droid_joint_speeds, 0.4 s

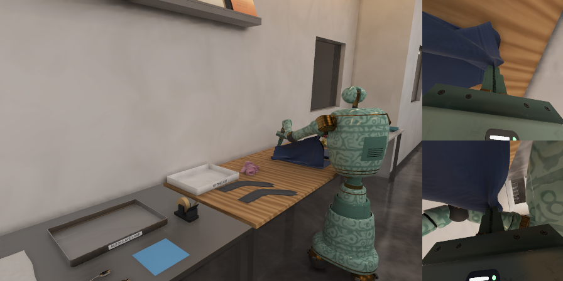R joints 61 16 -66 113 124 -65 -27, 274 131 261, -51 80 -32, -85 -53 0, 4. L joints 63 20 -36 66 80 -143 19, 606 306 121, 5 31 -95, 80 56 22, 3. Torso joints 324. Base. Camera -1581 1438 706, 95 -21 -22, -22 -98 -1

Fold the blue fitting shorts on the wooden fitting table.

[-0.13, 0.08, 0.01, -0.03, 0.04, -0.04, -0.18, 0.98, 0.00, -0.02, -0.04, -0.07, -0.11, 0.14, -0.09, 0.98, 0.000, 0.000, 0.000, 0.000]
